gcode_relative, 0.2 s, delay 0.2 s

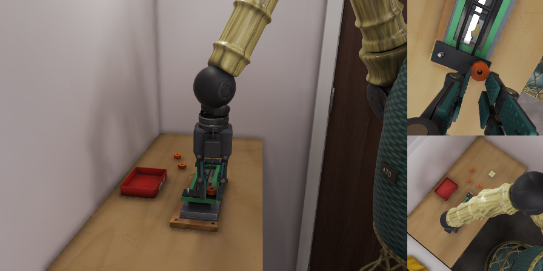R 573 -50 984, 1 0 -100, -99 11 -1, 23. Camera 631 663 1364, -5 -94 -34, -100 5 1

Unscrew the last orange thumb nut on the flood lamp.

G91 G1 X-6.3 Y-4.7 Z0.0 A-0.3 B-0.3 C25.5 S13.7
